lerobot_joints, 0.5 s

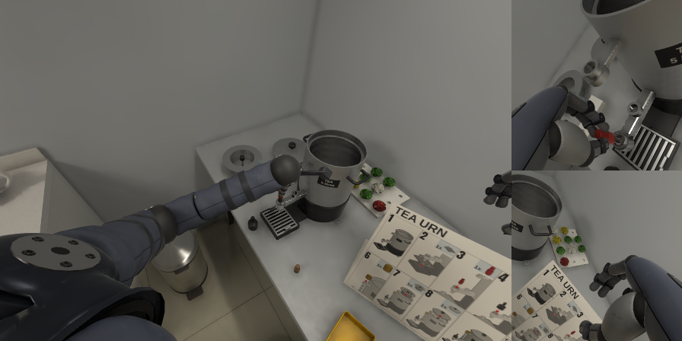R joints 111 60 -95 122 -104 73 -124, 501 -201 452, 0 0 -100, 98 18 0, 41, tips 15 19 124, 23 75 126, 6 74 126, -10 40 66, -22 39 60. L joints 33 28 -41 102 8 -95 66, 568 203 195, 0 0 -100, -87 -49 0, 5, tips 14 -36 125, 24 -55 125, 6 -56 125, -10 -42 58, -22 -41 52. Torso joints 799. Base. Camera 121 39 763, 61 35 -71, 50 -87 0
{"right_j1.pos": 110.8, "right_j2.pos": 59.6, "right_j3.pos": -95.2, "right_j4.pos": 122.2, "right_j5.pos": -104.4, "right_j6.pos": 72.8, "right_j7.pos": -124.2, "right_grip.pos": 42, "right_thumb_x.pos": 14.7, "right_thumb_y.pos": 19.2, "right_thumb_z.pos": 124.3, "right_index_x.pos": 23.3, "right_index_y.pos": 75.1, "right_index_z.pos": 125.5, "right_middle_x.pos": 5.9, "right_middle_y.pos": 74.5, "right_middle_z.pos": 125.7, "right_ring_x.pos": -9.8, "right_ring_y.pos": 40.0, "right_ring_z.pos": 65.9, "right_little_x.pos": -21.5, "right_little_y.pos": 39.1, "right_little_z.pos": 59.6, "left_j1.pos": 33.4, "left_j2.pos": 27.6, "left_j3.pos": -41.2, "left_j4.pos": 102.0, "left_j5.pos": 8.1, "left_j6.pos": -95.1, "left_j7.pos": 66.4, "left_grip.pos": 5, "left_thumb_x.pos": 14.5, "left_thumb_y.pos": -36.1, "left_thumb_z.pos": 124.5, "left_index_x.pos": 24.4, "left_index_y.pos": -55.5, "left_index_z.pos": 125.5, "left_middle_x.pos": 6.5, "left_middle_y.pos": -56.2, "left_middle_z.pos": 125.1, "left_ring_x.pos": -10.5, "left_ring_y.pos": -42.4, "left_ring_z.pos": 57.6, "left_little_x.pos": -22.0, "left_little_y.pos": -41.2, "left_little_z.pos": 52.2, "t1.pos": 799.4, "forward.pos": 0.0, "left.pos": 0.0, "turn_left.pos": 0.0}

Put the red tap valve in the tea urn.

{"right_j1.pos": 110.8, "right_j2.pos": 59.3, "right_j3.pos": -95.3, "right_j4.pos": 122.1, "right_j5.pos": -104.3, "right_j6.pos": 73.0, "right_j7.pos": -124.3, "right_grip.pos": 42, "right_thumb_x.pos": 14.9, "right_thumb_y.pos": 19.2, "right_thumb_z.pos": 124.3, "right_index_x.pos": 23.3, "right_index_y.pos": 75.1, "right_index_z.pos": 125.5, "right_middle_x.pos": 5.8, "right_middle_y.pos": 74.5, "right_middle_z.pos": 125.7, "right_ring_x.pos": -9.8, "right_ring_y.pos": 40.0, "right_ring_z.pos": 66.1, "right_little_x.pos": -21.4, "right_little_y.pos": 39.0, "right_little_z.pos": 60.1, "left_j1.pos": 33.4, "left_j2.pos": 27.2, "left_j3.pos": -41.5, "left_j4.pos": 100.9, "left_j5.pos": 7.7, "left_j6.pos": -94.3, "left_j7.pos": 66.5, "left_grip.pos": 0, "left_thumb_x.pos": 15.8, "left_thumb_y.pos": -43.3, "left_thumb_z.pos": 122.1, "left_index_x.pos": 23.2, "left_index_y.pos": -51.8, "left_index_z.pos": 124.4, "left_middle_x.pos": 6.1, "left_middle_y.pos": -53.3, "left_middle_z.pos": 124.5, "left_ring_x.pos": -10.6, "left_ring_y.pos": -42.6, "left_ring_z.pos": 57.5, "left_little_x.pos": -21.7, "left_little_y.pos": -41.2, "left_little_z.pos": 52.1, "t1.pos": 799.4, "forward.pos": 0.1, "left.pos": 0.0, "turn_left.pos": 0.0}
